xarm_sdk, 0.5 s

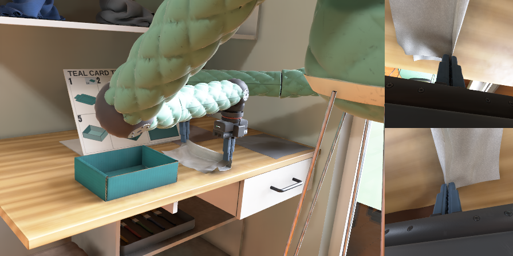R 773 -321 840, -15 2 -99, 14 99 0, 2. L 561 -291 838, 0 0 -100, -14 -99 0, 3. Base. Camera -83 670 1221, 62 -74 -25, -75 -65 7
right.set_servo_cartesian([773.0, -320.9, 840.1, -179.7, -8.9, 172.0])
right.set_gripper_position(16)
left.set_servo_cartesian([560.6, -291.4, 837.9, -180.0, 0.1, -7.9])
left.set_gripper_position(19)
base.move(0.0, 0.0, 0.0)

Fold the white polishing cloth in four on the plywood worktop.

right.set_servo_cartesian([769.2, -348.8, 821.7, -179.7, -8.9, 172.0])
right.set_gripper_position(0)
left.set_servo_cartesian([556.4, -319.5, 820.4, -180.1, 0.1, -7.9])
left.set_gripper_position(35)
base.move(0.0, 0.3, 0.0)
